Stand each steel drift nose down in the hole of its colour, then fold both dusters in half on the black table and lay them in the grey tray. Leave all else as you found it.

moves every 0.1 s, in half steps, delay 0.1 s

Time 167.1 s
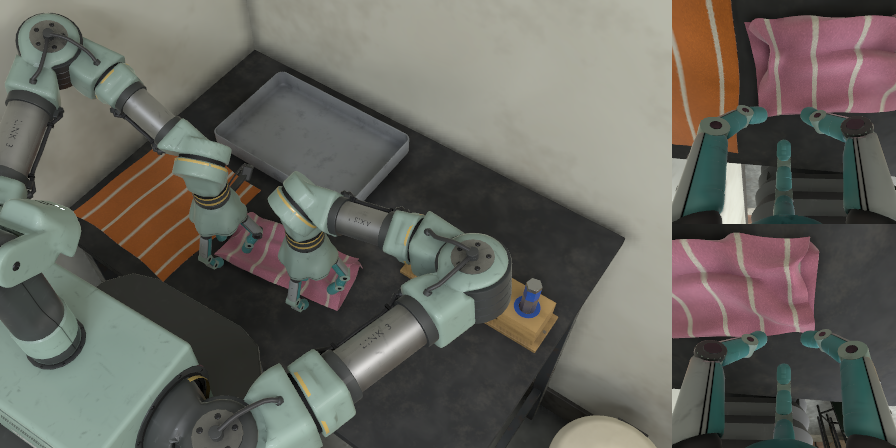C555 R477776414500600500551500414045t500469647i526515647m473515647e534707374 L438776435500600500600500501045t500530647i526485647m474485646e382688465

R510524513 L504524506499496502500
R511532515500494500500 L506532507499494502500
R510536517500494500500 L508536508500494500500
R507532514 L506534507500494500500e512520503
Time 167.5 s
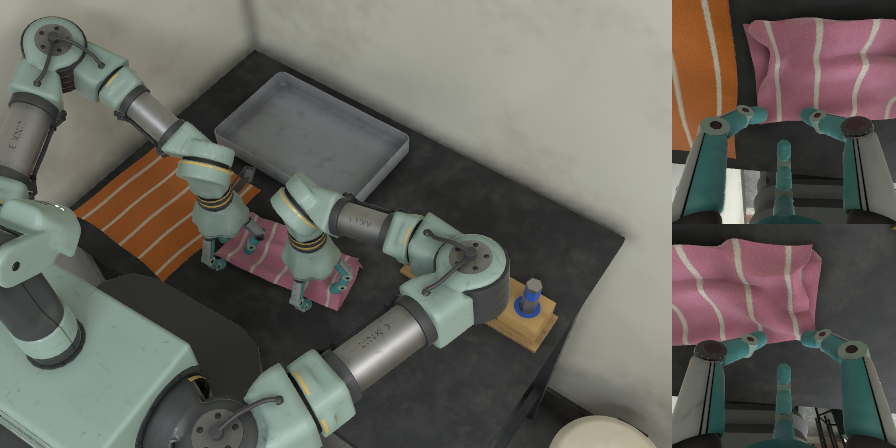C555 R478780416500600500553500415045t500469647i526515647m473515647e533709375 L439780436499600500600501503045t500530647i526485647m474485646e384691466

R505528509 L503528503e510516502
R501520503 L501520503e508512501
R500514500 L500512500
hold
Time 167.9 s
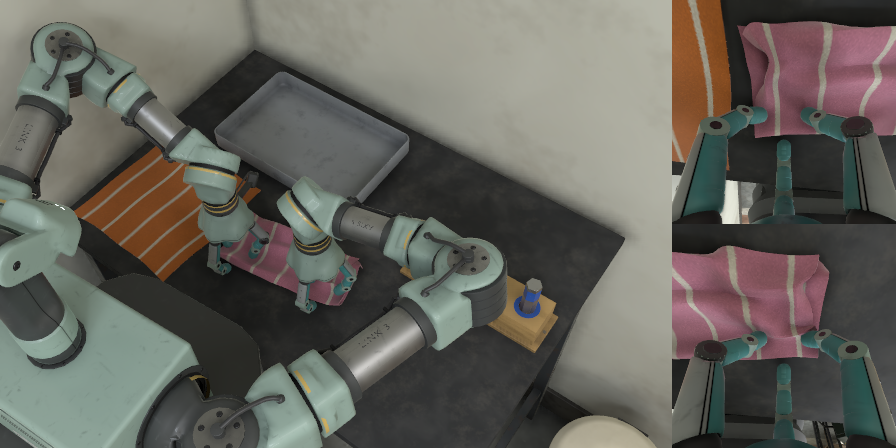C555 R479784418500600500554500416045t500469647i526515646m473515647e533711376 L440785437499600500600501505045t500530647i526485646m474485646e385693466

L499502497
hold
hold
Rt500504500i498498501m504498500 Lt500496500i497502500m503502500
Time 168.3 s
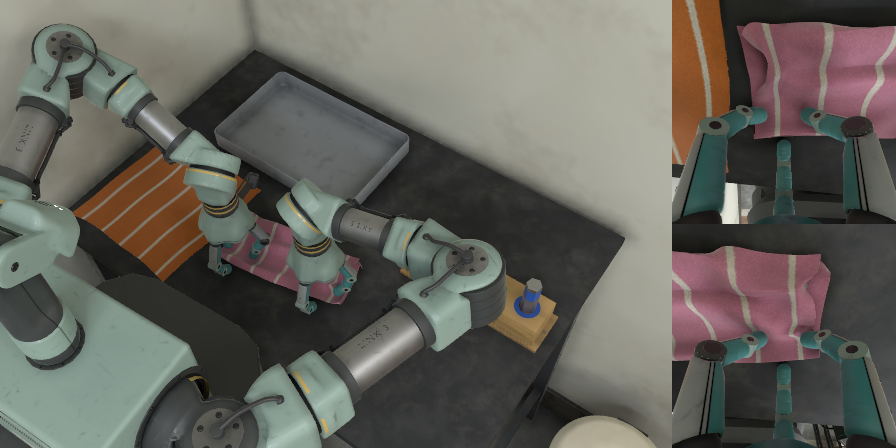C555 R479785418501600500554500416044t500470646i526515646m473515647e533712376 L440785437500600500600500505045t500530646i526485646m474485646e385693466

Ri497498501m505497500 L499502497m504503500
Rt500505500 Lt500495500
Rt500505500i496497500m505497500 L499504497t500495500i497502500m504502500
Rt500505500i500499500m505497500 Lt500495500i497503500m504502500
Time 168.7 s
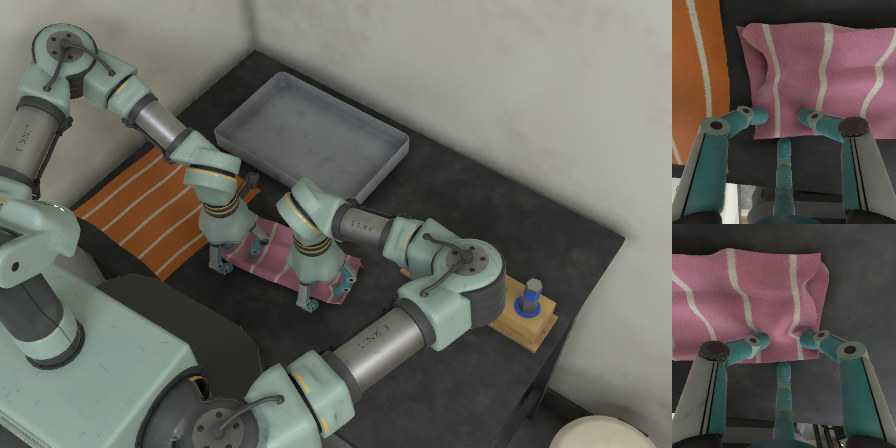C555 R479785418501600500554500416037t500474647i524515647m478513647e533711376 L440785438500600500600500506038t500527647i525485646m477487646e385693466

Rt500505500m505497500 Lt500495500i497503500m504502500
Rt500506500m505497500 Lt500499499i497503500m504502500
Rt500501500m505497500 L494502498i497502500m504502500
R500504496m505497499 Li497502500m504502500
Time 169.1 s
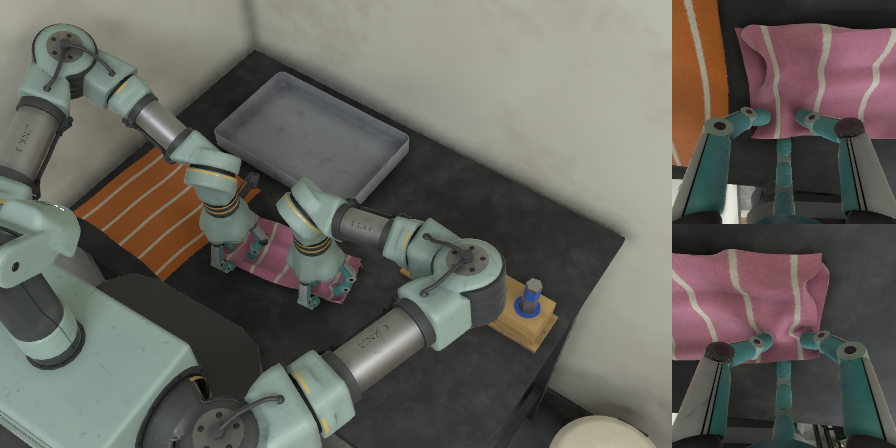C555 R479784418501600501554500416031t500477647i524515647m484509647e533712376 L440785438500600500600500505032t500525647i522487646m482489647e385693466

Rt500500499m505497499 Li496502500m504503500
Rm505497499 L497504497t500501500m504503500
Rm504498500 Li496501500m504503500
Rm504498500 Lm505502500
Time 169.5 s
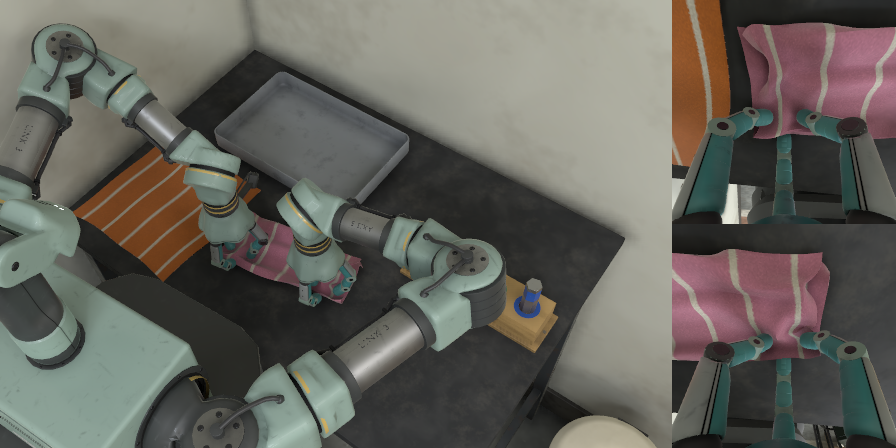C555 R479785418501600501554500416027t500476647i524515646m489506646e533712376 L440785438500600500600500505027t500526646i521489646m486492647e385693466

Rm504498500 Li500499501m505502500
Rm505498500 Lm506503499
Rm505498500 Lm506503499
Rm505497500 L499502497m507503499
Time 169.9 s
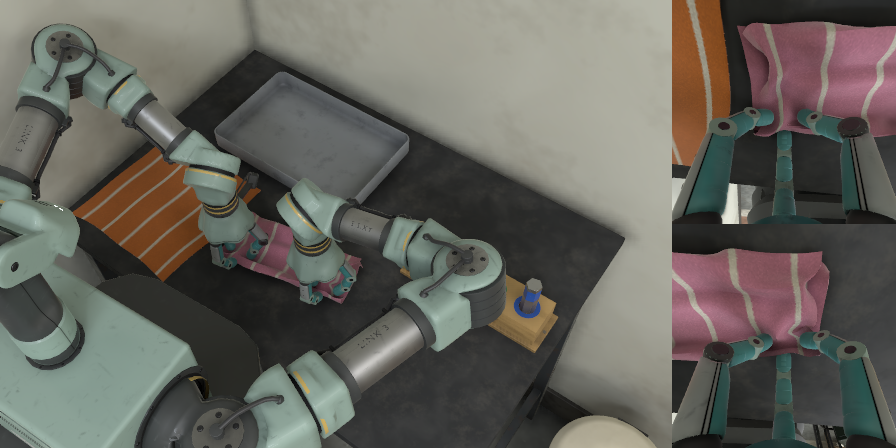C555 R479785418501600501554500416024t500476647i524515646m493504647e533712376 L440785437500600500600500505025t500526646i521490646m489494648e385693466

Rm506497499 Lm506503499
Rm506497499 L499504497t500495499i492503498m509505495
R499506497t500506498i493496498m508496495 Lt500489496i485507493m515509490
R499504497t500512495i486492494m515492489 Lt500484494i479510490m520511486
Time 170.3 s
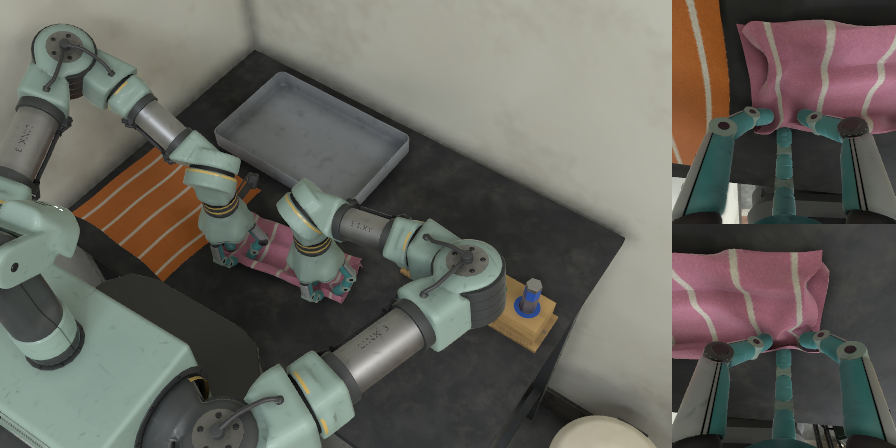C555 R479785418501600500554500416021t500477647i524514646m497502647e533712376 L440785437500600500600500505014t500523645i515492645m495497645e385694466

Rt500517493i480488491m519489485
Ri485491493
R502502496500500500500m513493490 L496502498
Rm513493490 Lt500489495
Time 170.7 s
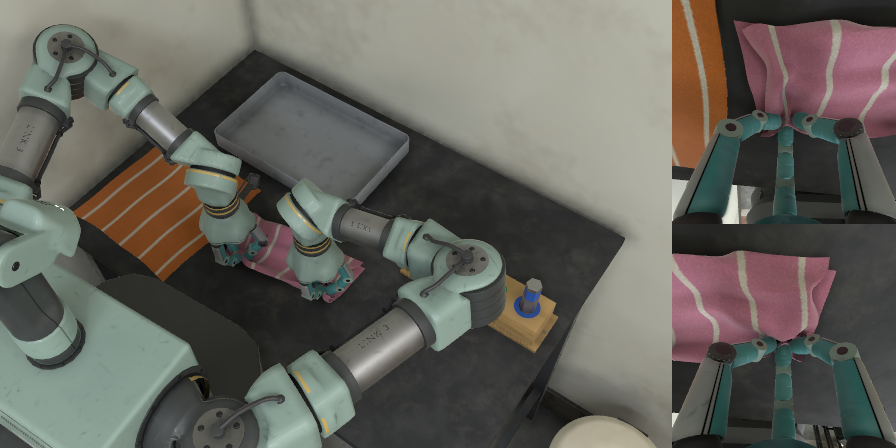C555 R479785418500600501555500416009t500482645i515508642m502498643e533712376 L440785437500600500600500505009t500520645i513495643m496500644e385694466

R502504494
L496504500
hold
R502504496
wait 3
R502502494 L496500500
R502496494 L496496500
R503484497496500500500 L497484503
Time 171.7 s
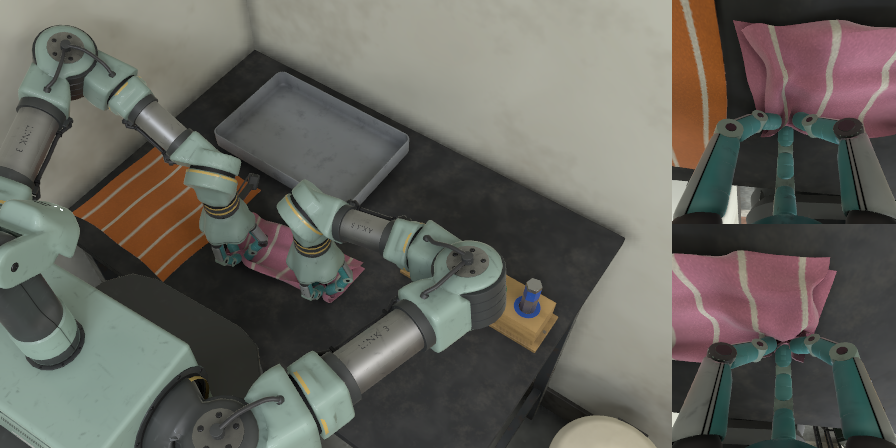C555 R479785418500600501555501416009t500482645i515508642m502498643e533712375 L440785437500600500600500505009t500520644i513495643m496500644e385694466

R506470502 L500468506
R506454507t500512495 L503454508
R506446511m513493490 L505444509
R504448510t500512495i490495495 L505448509m516506490
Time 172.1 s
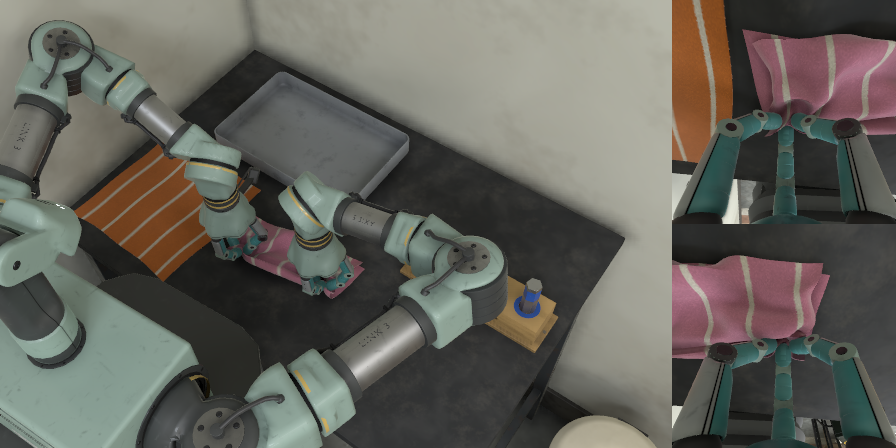C555 R480780419500600499555500416009t500482645i514508642m502498643e533708376 L441780438500600500600500505007t500518644i513496643m497501644e384690465

R502456510m514493490 L503456508
L502472505
R501484503 Li486505493
Rt500512494i489494495 Lt500491496
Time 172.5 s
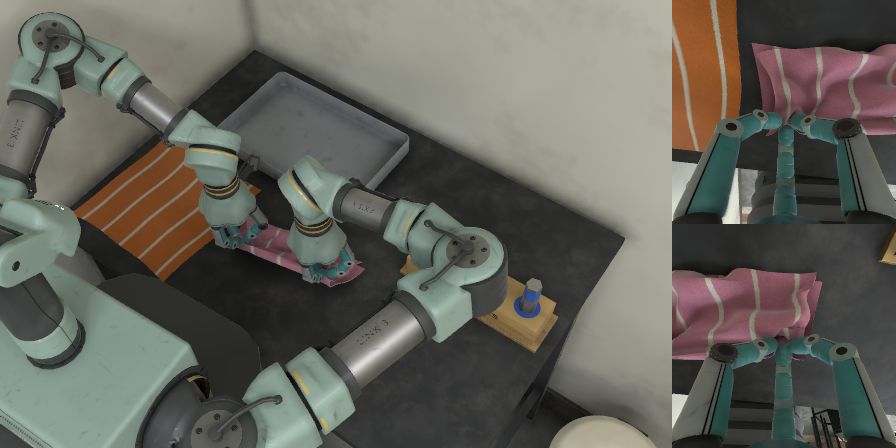C555 R480775420500600499555499416009t500483645i514508643m503498643e533705376 L442775440500600500600500505007t500518644i513496643m497501644e383687465

hold
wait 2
R502488501t500513494 L501488503
R505478509 L503478508
R509458519 L509458519
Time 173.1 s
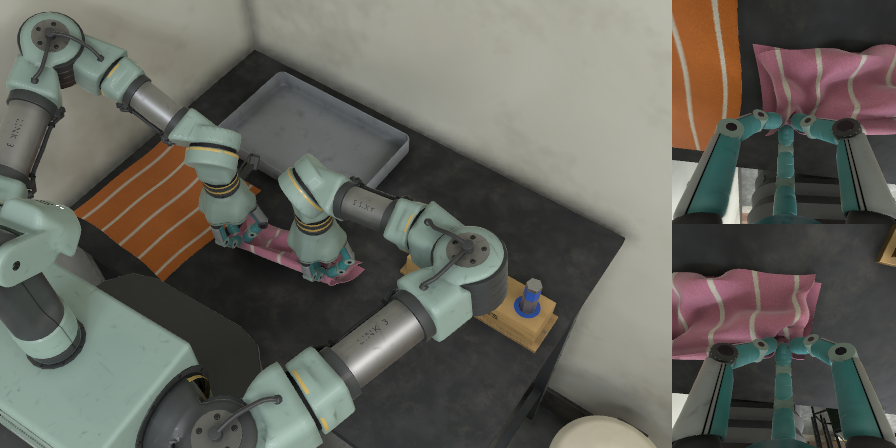C555 R480774421500600499555499416009t500483645i514508643m503498643e533704376 L442774440500600500600501505007t500518644i513496643m497501644e383686465

R514440530m515492489 L514440530
R518418540 L519420543
R521404552 L521404554
R518394566i488494494 L518396566
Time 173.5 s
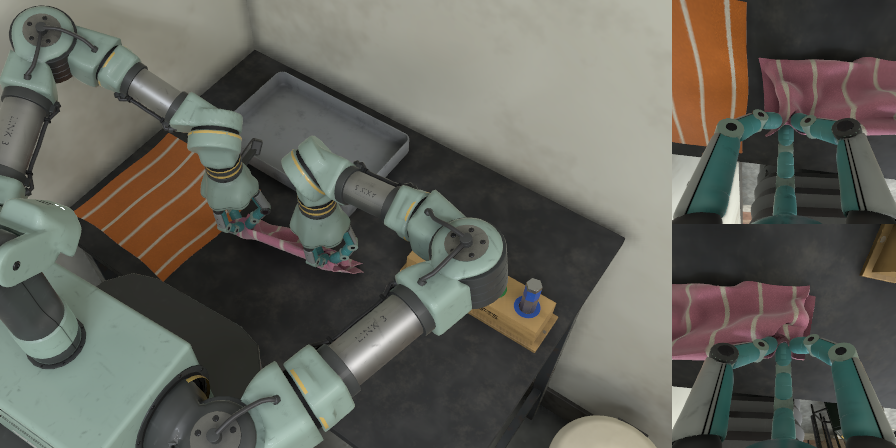C555 R483765425500600499555499416009t500483645i514508643m503498644e531697376 L444765445500600500600500505007t500518644i513496643m497501644e381680463

R512394579 L513392577
R505398591503500499500 L507398592
R498406603505502498500 L501406607500502500500
R492422612508506497500 L497422622500506500500
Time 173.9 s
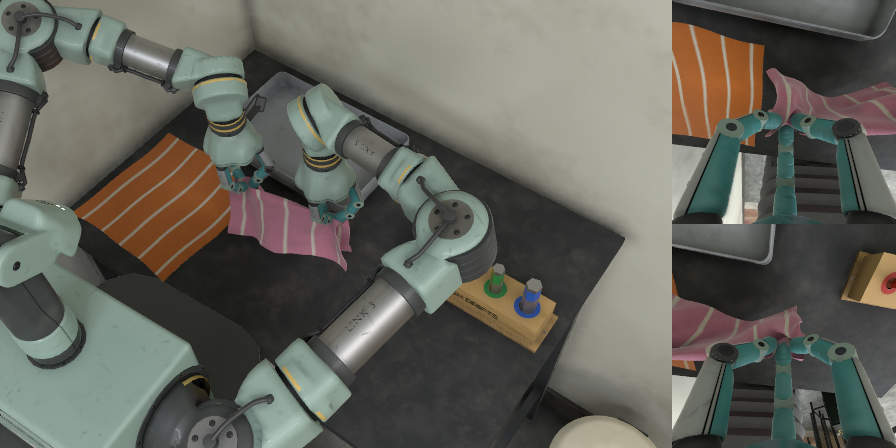C555 R485750438500600499555499416009t500483645i514507643m503497644e524687382 L447749457500600500600500505007t500518644i513496643m497501644e378673460

R487440618510510496500 L494440634502510501500
R483460623516514494500 L494460643502514501500
R483478628518518492500 L498476651503518499500
R490488628524518489500 L503486653506520496500
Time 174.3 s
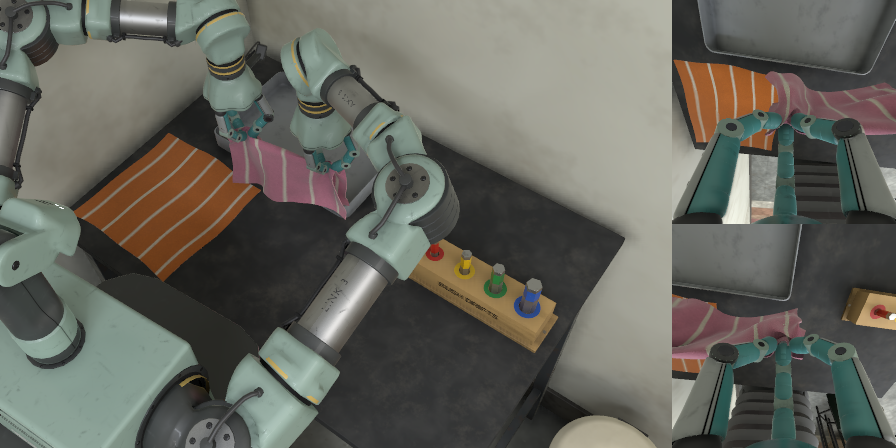C555 R483741457502600504550503414009t500483645i514507643m503497644e510683392 L446741478499600499600501501007t500518644i513496643m497501644e379672460

R501496628530516486500 L513494651512520492500
R519502625538512481500 L529500644523516486500t500491496
R540510623546510478500 L545506636534512480500
R558520615551506476500 L560516625545508471500
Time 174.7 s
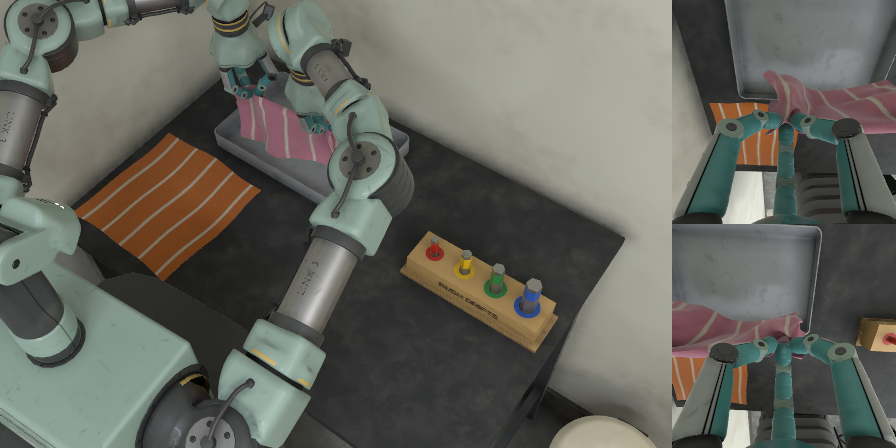C555 R484740480511597522543515411009t500483645i514507643m503497644e499686400 L449740505506600507599495490007t500518644i513496644m497501644e387678461

R570530607554504475500 L570528612549504466500m516506489
R569546594551502476500 L568542596547502465500
R563560578546500478500 L560556579541500469500
R547572554533500483500 L544568555
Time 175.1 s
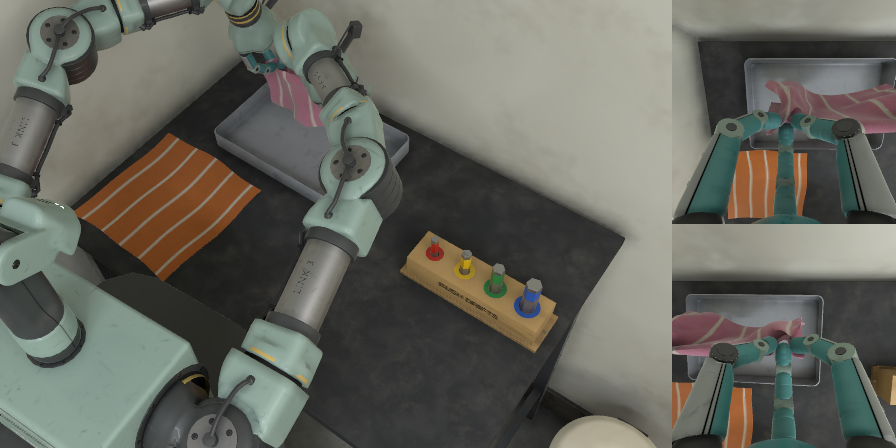C555 R493745495522588543544530415009t500483645i514508643m503497644e500694402 L459745520520594528598483486007t500518644i513496644m497501644e389687463

R526580531 L526576531
R506582502504500500500 L506580502501500498500
R488582478491498505500 L488580478491500507500
R474580459481498509500 L474576459481500514500
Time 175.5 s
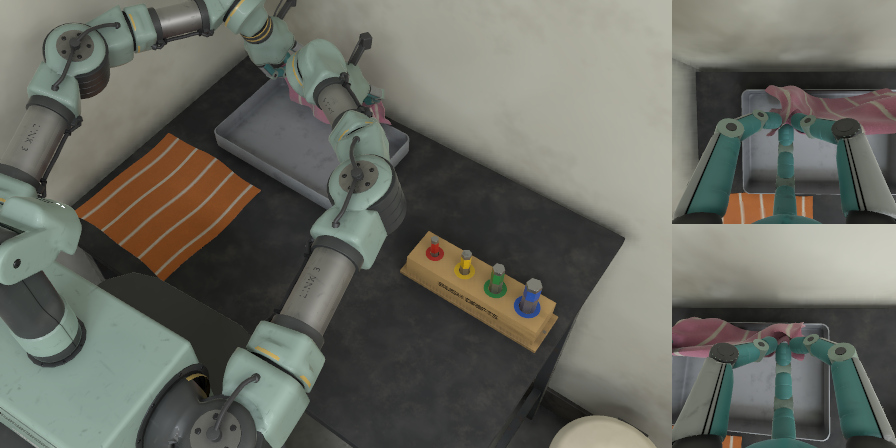C555 R497758501526582550546536418009t500483645i514508643m503497644e501703402 L462758526525591534597479485007t500518644i513496644m497501644e390695465

R466576447473498513500 L463574448477500519500
R460574440470500515500 L459570442472500521500
R458570439467500517500 L456570438471500523500
R458566439467502517500 L458568439471500523500
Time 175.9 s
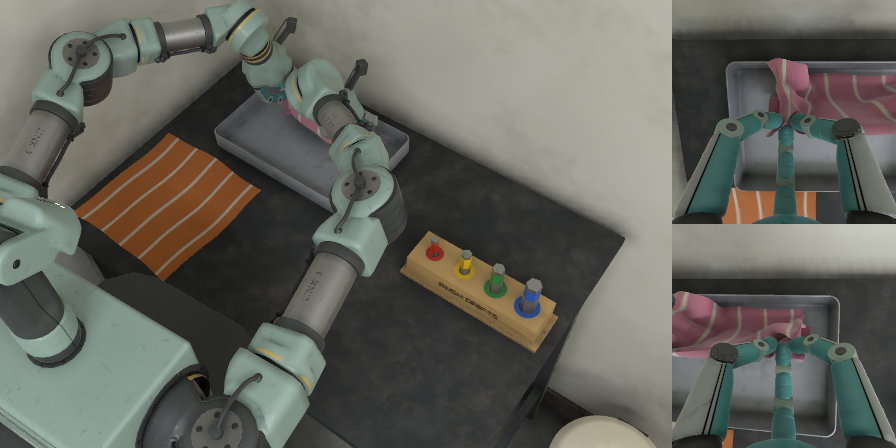C555 R492769493520589540544528415009t500483645i514508643m503497644e501707403 L457768519516596523598486487007t500518644i513496644m497501644e390699466

R461562443469502517500 L461564443472500521500t500490496
R467554449472502514500 L466554451475500518500
R472544458478502512500 L472544458479498515500i485505492
R481530468484500508500 L479530467485498511500
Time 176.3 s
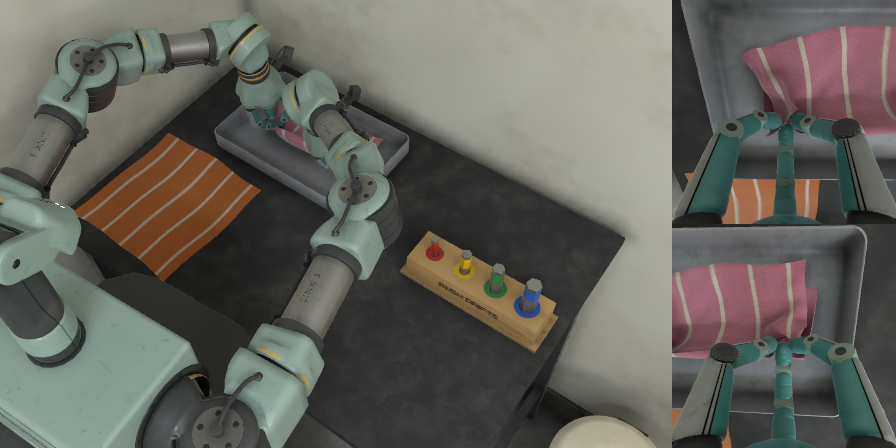C555 R486779485513596524541517411009t500483645i514507643m503497644e499711404 L451779511506599509599495488007t500517644i513496644m497501644e391702466

R488518478489500506500t500513494 L485518479490500509500i485505493m516506490
Rt500509496i492496497m506497494 Lt500494498i490502496m509502494
Rt500501500i500501501m490507501 Lt500500501i499497500m494494500
Rt500495501i505504503m479513503 Lt500505502i506493502m484488502
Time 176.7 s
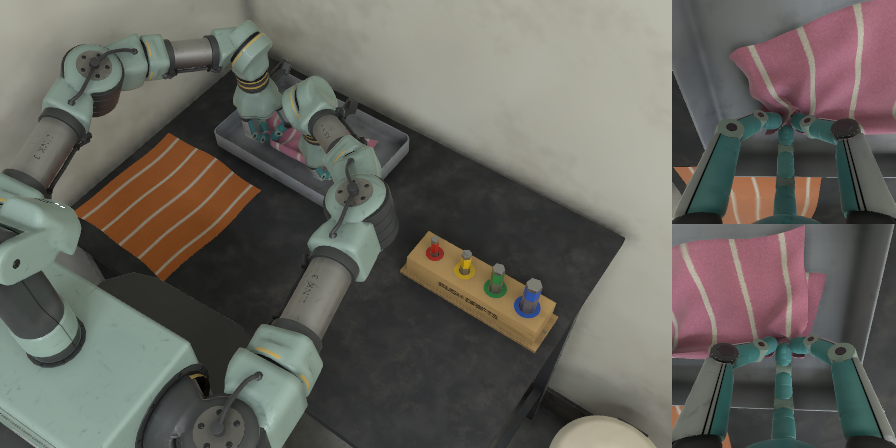C555 R484782482510598518541513410009t500483645i514508644m502498644e498712404 L449782508502600503599499489007t500518645i513495644m497501644e392704466

Rt500494501i506503503m477514503 L500498496500500500500t500506502i508494503m483488503
hold
Rm493504501 Lt500502500m494496501
Lm499499500
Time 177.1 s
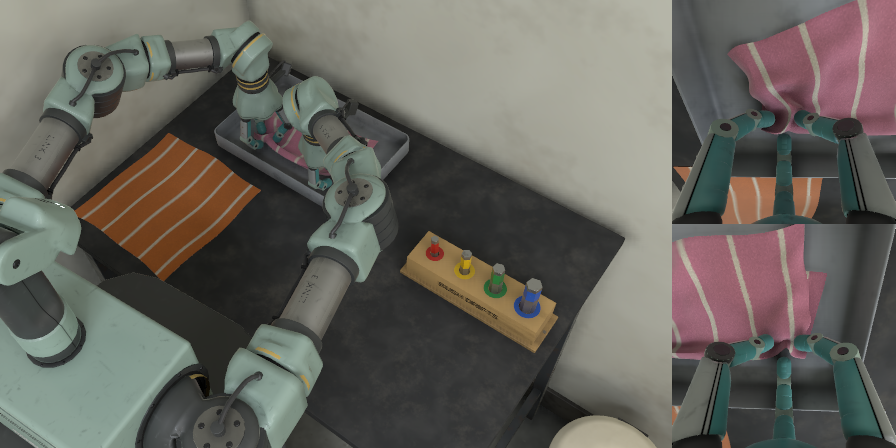C555 R484783482510598518541513410029t500477646i519511646m480511646e498712404 L449782508502600503599499489029t500523647i519489647m480489647e392704466

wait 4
L500496494
R500496494
hold
hold
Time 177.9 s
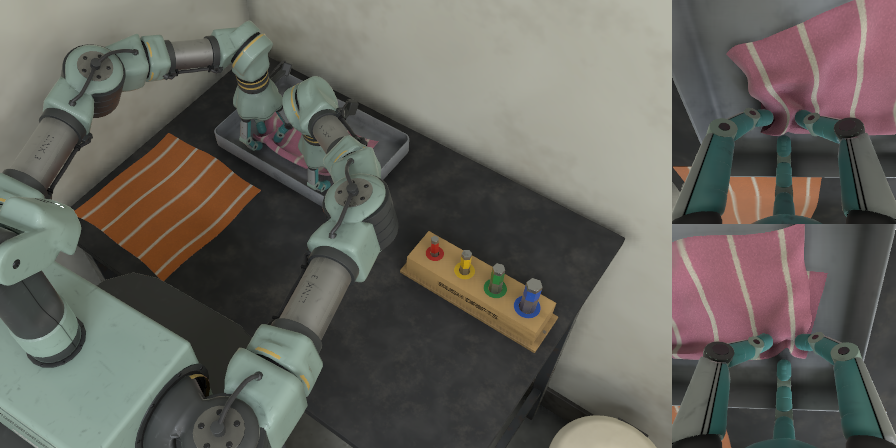C555 R484783482510598518541513410030t500477647i520512647m480512647e498712404 L449782507502600503599499489030t500523646i520489647m480488647e392704466

hold
hold
R502492496
R501486498
R506474502503500499500
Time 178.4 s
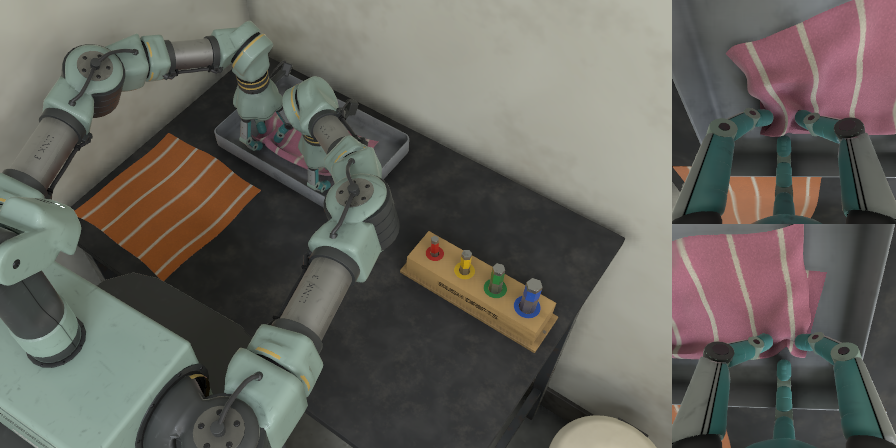C555 R484782482510598518541513410030t500477647i520512647m480512647e499712404 L449782507502600503599499489030t500523646i520489647m480488647e392704466

R507468509505500498500
R514464523510500496500
R519468536516500492500
R523478549522500490500
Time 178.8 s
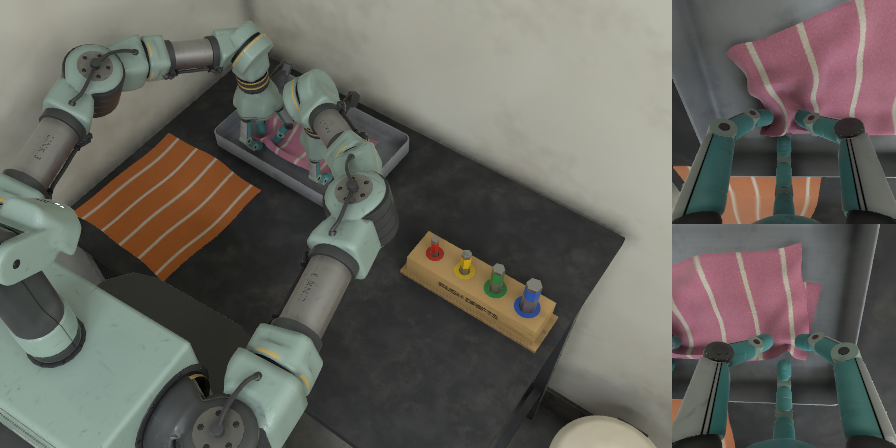C555 R486777486512596523541516410030t500477647i520512647m480512647e498710404 L449782507502600503599499489030t500523646i520489647m480488647e392704466

R527490555525500487500 L500498496
R526502552524500489500
R522512542522500490500 L500500496
R514518528516500494500 L500502496
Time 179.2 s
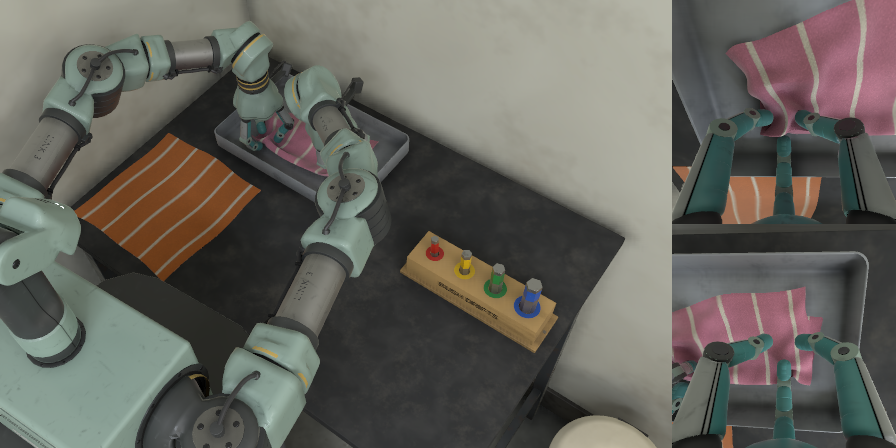C555 R490777495518592535543525413030t500477647i520512647m480512647e495712405 L449782507502600503599499489030t500523646i520489647m480488647e392704466

R508522512
R505520504 L500502496
R501516498503500499500
hold
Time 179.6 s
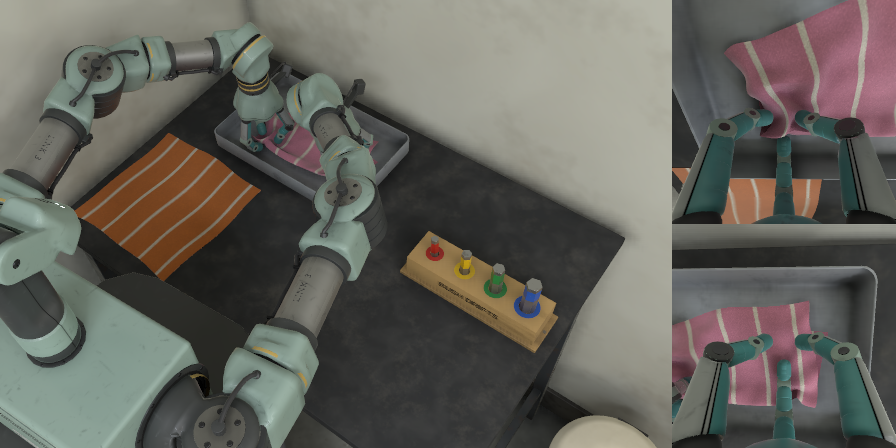C555 R490780496519591537543527414030t500477647i520512647m480512647e494715406 L449783507502600503599499489030t500523646i520489647m480488647e392704466

hold
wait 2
R502498496
hold
R502500496 L500498496
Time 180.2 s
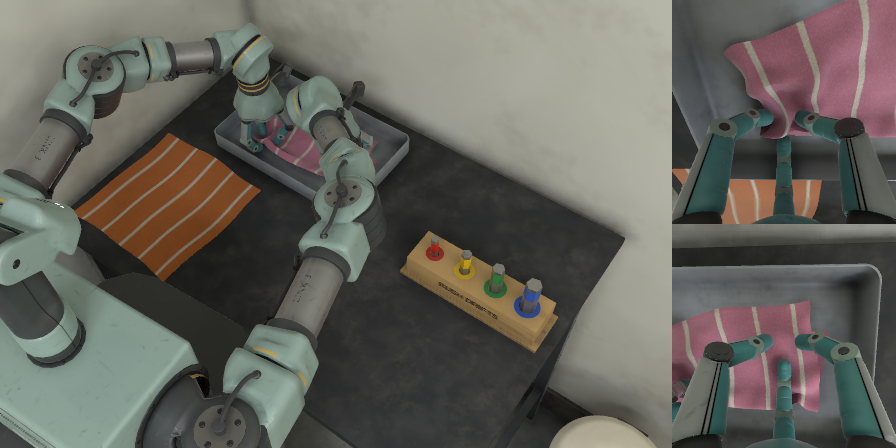C555 R491781497519591538543527414030t500477647i520512647m480512647e494715406 L449783507502600503599499489030t500523646i520489647m480488647e392704466

L500500496
R499500493
R496500488 L500500496
R493500480
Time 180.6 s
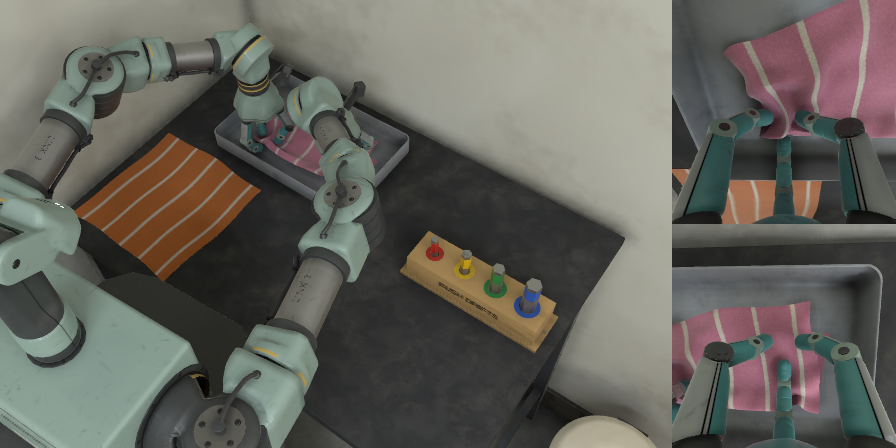C555 R490782496519591538543527414030t500477647i520512647m480512647e494715406 L449783507502600503599499489030t500523646i520489647m480488647e392705466

R489500474
R485500468
R482500464
R484500465
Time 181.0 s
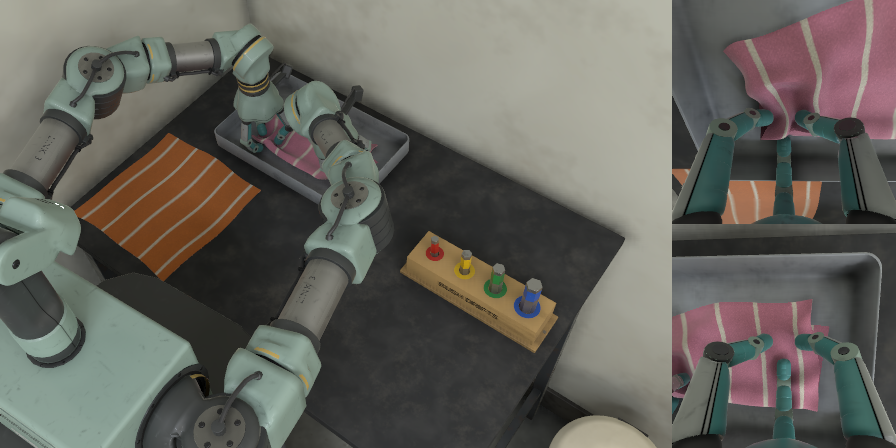C555 R489782493519591538543527414029t500477647i520512647m482510646e498714404 L449784507502600503599499489030t500523646i520489647m480488647e392705466

R487500469m497502501
R490500476 L499500497
hold
Rm496503502
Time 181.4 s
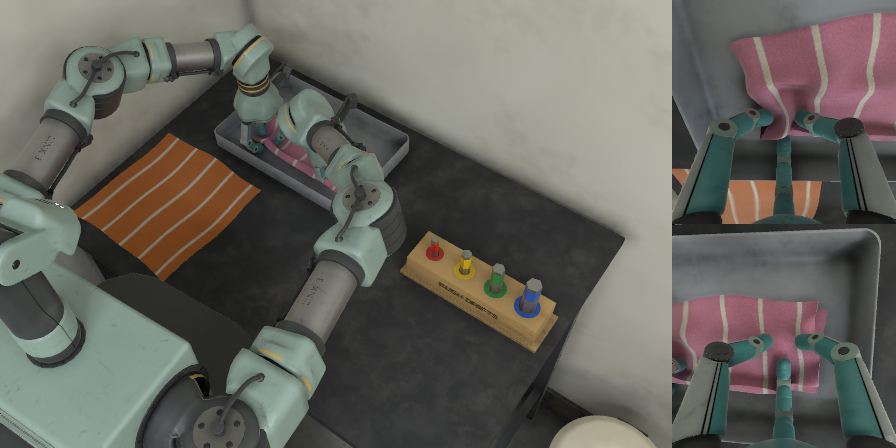C555 R487782489519591538543527414028t500477647i520512647m482510646e501713402 L449784507502600503599499489030t500523646i520489647m480488647e392705466

Rm495503502 Li500499500
R500500496m495504502
hold
Rm494504502 Li501499500
L498498495
R500492496m493505503 L498490495t500500501
R498484495 L497480492
R495466491m493505503 L495462491i501499501
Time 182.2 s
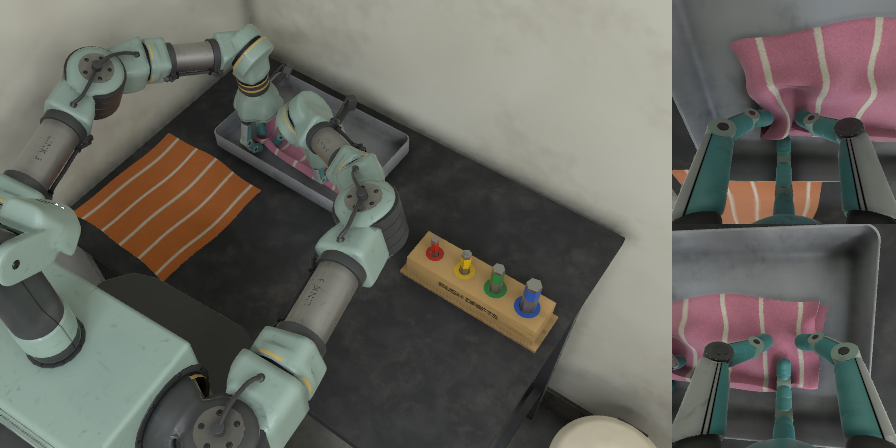C555 R487782489519591538543527414029t500477647i520512647m481511646e502713402 L449783507502600503599499489030t500523647i520488646m480488647e392704466

R494450489m494504502 L494442489i500500501
R487432484m497502501 L492426488
R478426480499496502500t500496500i504502500m499500499 L491418485t500504500i503499500m497498500
R458432471498492506500t500488500i511506500m493503498 L493424486t500512499i510495499m489494500
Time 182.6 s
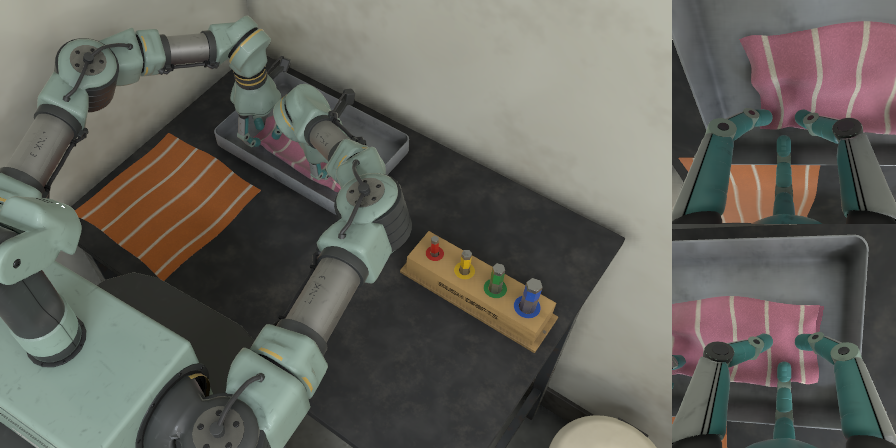C555 R485775487519591538543527414034t500476647i520512647m475515649e503707401 L448775506502600503599499489031t500523647i520488647m480488647e389698466

R435442464496486509500t500480500i518510500m486507498 L494434489t500514499i512493499m487493500
R408458455495480513500t500475500i522513500m480511499 L497448492i509494500
R387470448494474515500t500474500i524514500m477513500 L496460494m495497500
R373480445493470517500t500476500i523513500m478513500 L498470495
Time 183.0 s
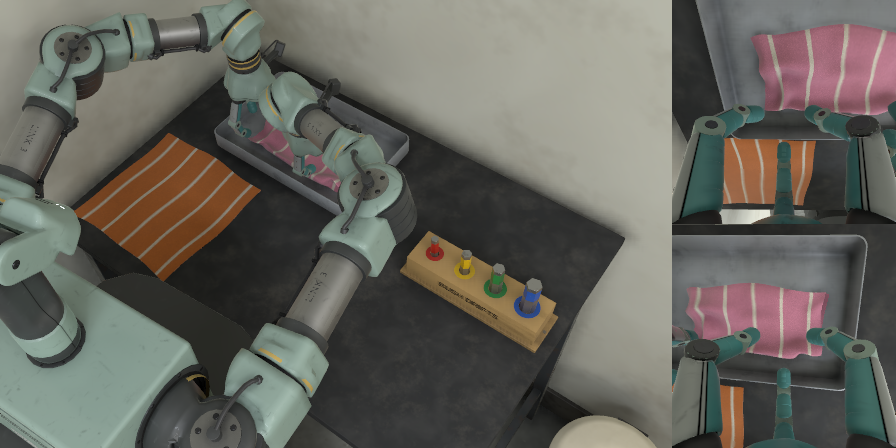C555 R475767482512592537548527417077t500452647i539523647m460523647e504701400 L447766505502600503599499489057t500537646i531482646m468482647e388692465

R368486443492470518500 L500476496i501500500
R372494444490470518500t500492499m492505499 L500480496
R379502447491472516500i503502499 L500484496
R390510452492474514500t500499500
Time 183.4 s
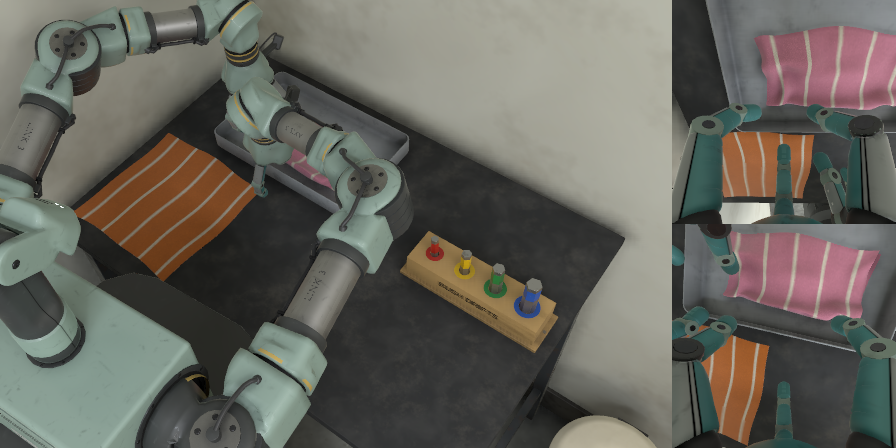C555 R452765473496594533559529425119t500433646i558534647m442533647e502701402 L447762505502600503599499489059t500538646i533481647m467481647e387690465

R399516456492476514500
R405520458493476512500
R407522459491476511500 L501496498
R407524459491478511500
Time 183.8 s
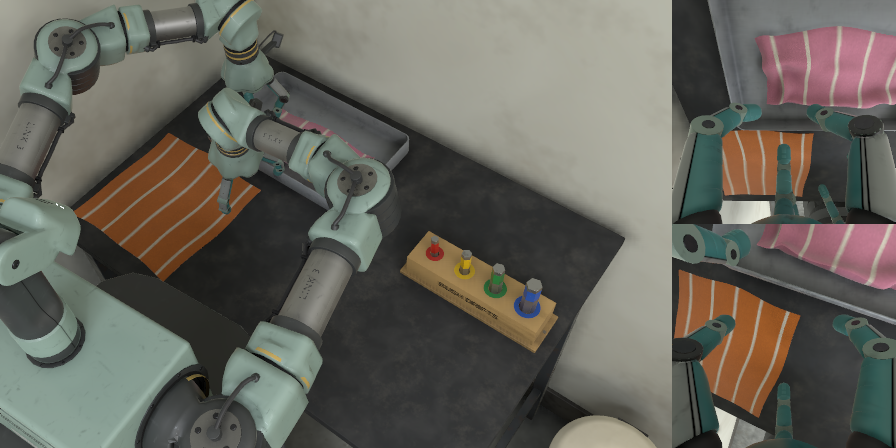C555 R439768467487595529566530431120t500432647i559534646m441534647e498704404 L447762505502600503599499489059t500538646i533481647m467481647e387690465

R409524460491478511500
R416522463492480510500
R425518466494482508500
R442514473495486507500
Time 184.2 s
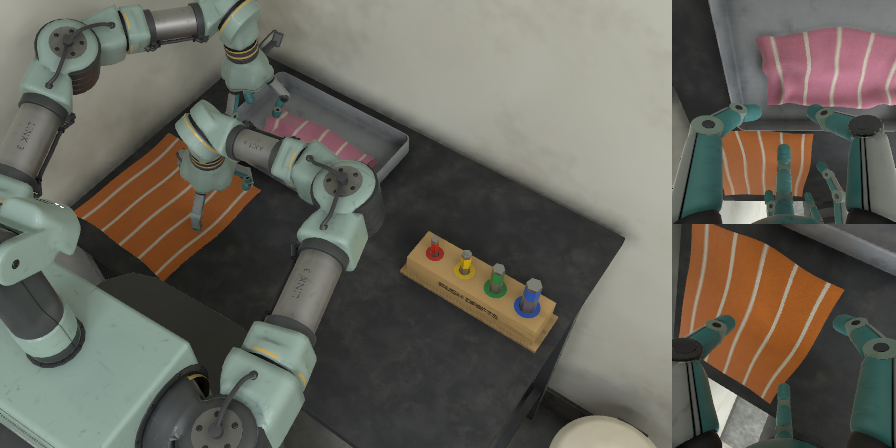C555 R423772461479595522572530438120t500432647i559534646m441534647e492708407 L447762505502600503599499489059t500538646i533481647m467481647e388690465

R458510480496490505500
R476504485
hold
hold
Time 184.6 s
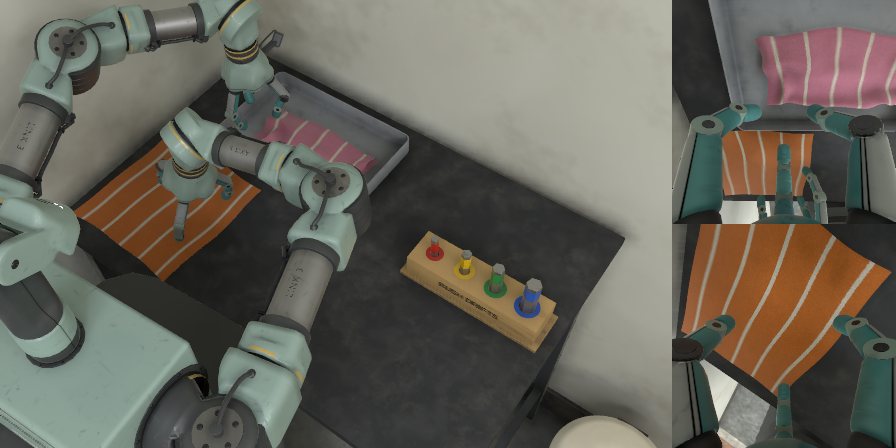C555 R417774459476595519574531441120t500432647i559534646m441534647e489710408 L447762505502600503599499489059t500538646i533481647m467481647e388690465

hold
R501498498
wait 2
R501504498
R501512498
R503524499502498501500
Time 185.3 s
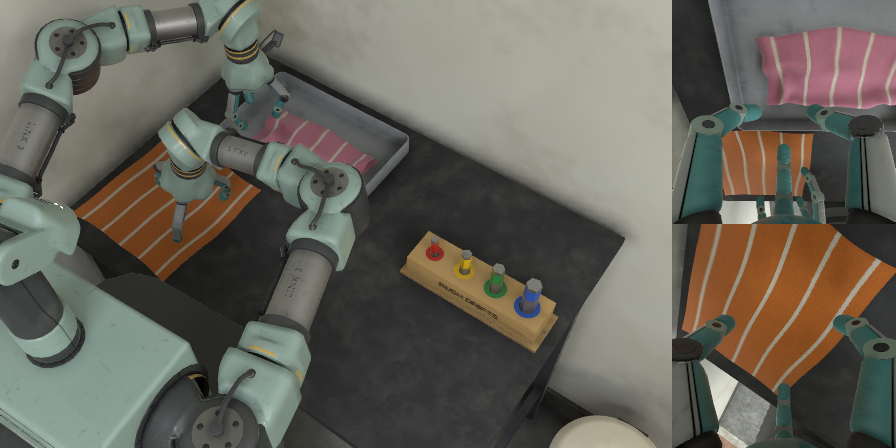C555 R417775459476595519575531441120t500432647i559534646m441534647e489711408 L447762505502600503599499489059t500538646i533481647m467481647e388690465

R503532499
R503538499
R503538499500498500500
R503530497
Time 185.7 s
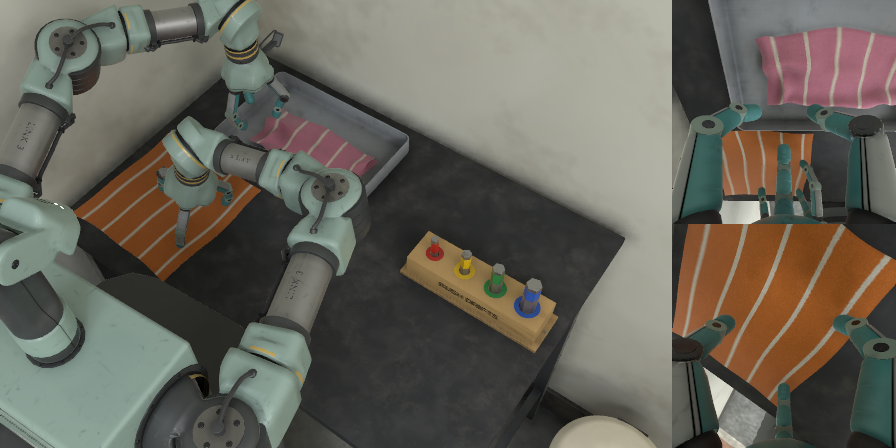C555 R418781459475595519575531442120t500432647i559534646m441534647e489714408 L447762505502600503599499489059t500538646i533481647m467481647e388690465

R502520496
R508510492
R517502485
R533502473
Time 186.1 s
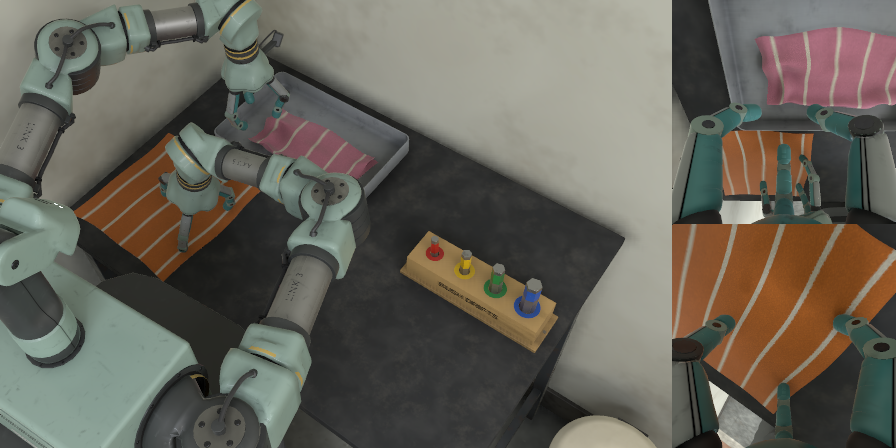C555 R418782459475595519575531442119t500432647i559532646m441532646e490716407 L447762505502600503599499489059t500538646i533481647m467481647e388690465

R551502461
R567502448m500504500
R580502438i500504500m500505500e590510455
R589502433m500506500e595510449
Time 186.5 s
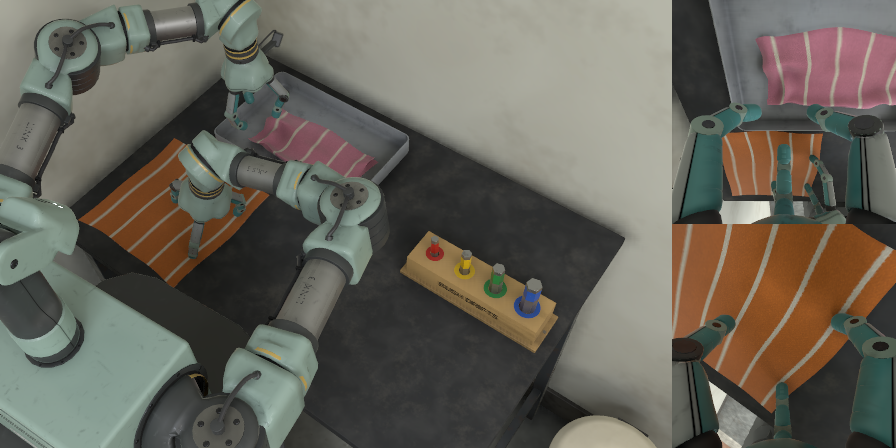C555 R428782451475595519575531442118t500432647i559532647m441531647e499715403 L447762505502600503599499489059t500538646i533481647m467481647e388690465

R590502429i500505500e592508445
R592502430m500506500
R592504430i500505500m501507500
R592504430i500505500
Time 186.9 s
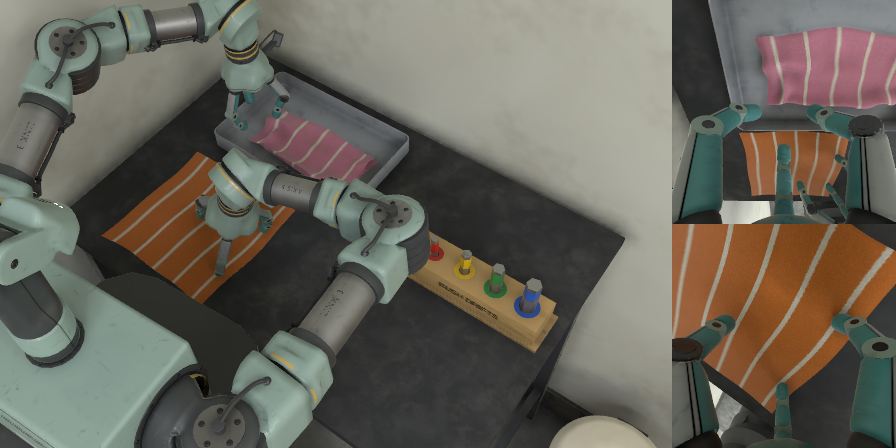C555 R442782442475595519575531442119t500432647i559533647m441532647e514716395 L447762505502600503599499489059t500538646i533481647m467481647e388690465

R592504430i500505500m501507500
R592504430
R593504428i500506500m500508500
R593504428m500508499
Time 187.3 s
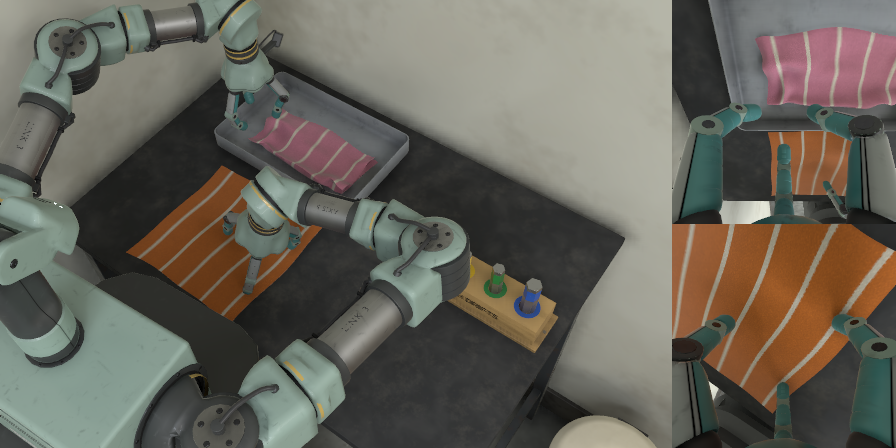C555 R453782433475595519575531442119t500432647i559533647m441532647e526715384 L447762505502600503599499489059t500538646i533481647m467481647e388690465

R593506428m500508499 L500496496
R591506428i501505499
R590506429m500507499
R584506433
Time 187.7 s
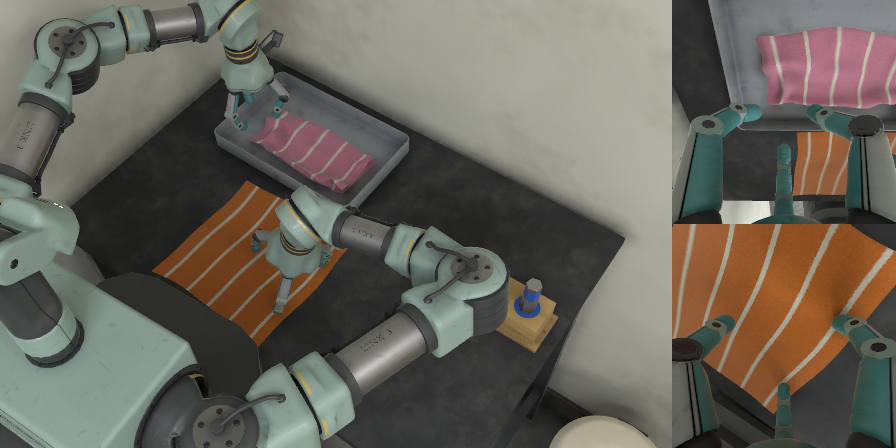C555 R467782423475595519575531442120t500432647i559534647m441534647e537714370 L447761505502600503599499489059t500538646i533481647m467481647e388690465

R575506440
R559506451
R543504464t500504500i497501500m504502500 L502498496
R527502477t500512500i490495500m511495500 L504498486500496500500
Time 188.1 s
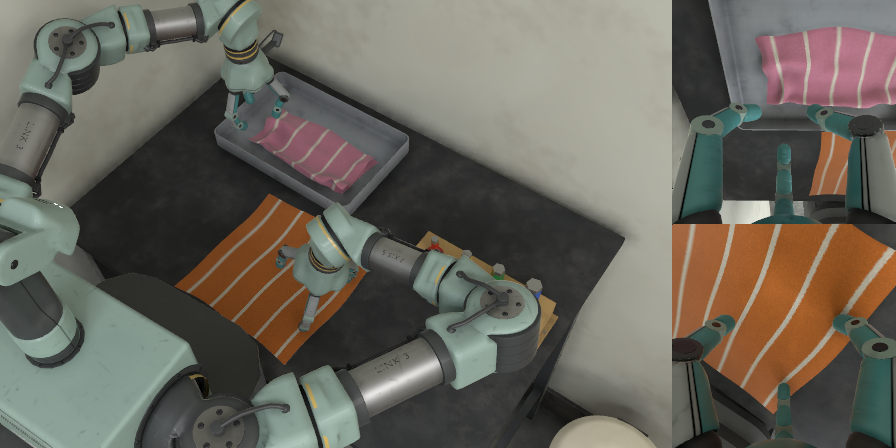C555 R477782416475595519575531442116t500435647i558532647m442533647e543713359 L447761505502600503599499489059t500538646i533481647m467481647e388690465

R515500485i490495500m511495500 L508498475500494500500
R508494492t500508500i489495500m511495500 L517498453500488500500
R502486494t500504500i489495500m511494500 L526496433500482500500
R499476497t500503500i489495500m511494500 L533496410500476500500
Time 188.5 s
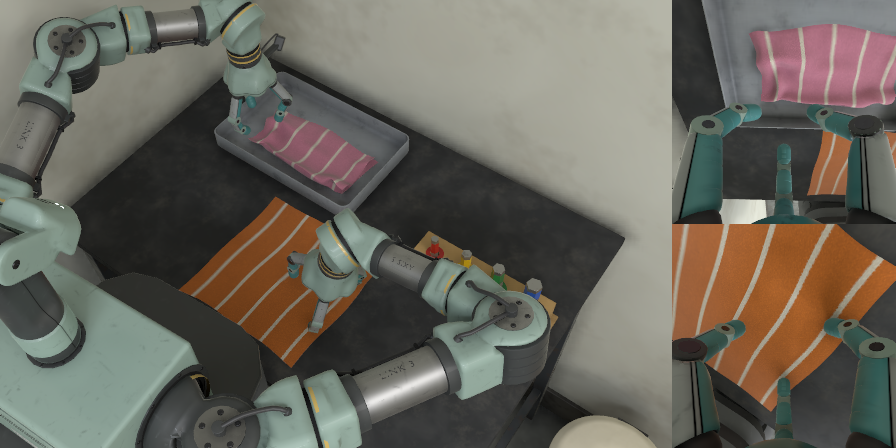C555 R479782415475595519575531442093t500445647i547527647m454527646e544713357 L450762499501600503600499494059t500538646i533481647m467481647e387689464

R499470497t500505500i489495500m511494500 L540496393500470500500
R498470499500504500500t500507500i489494500m510494500 L542498385498468499500
R502472501498508499500t500508500i496498500m504498500 L541500387497466501500
R508476508497522497500t500511500i496497500m504498500 L534506397497466501500
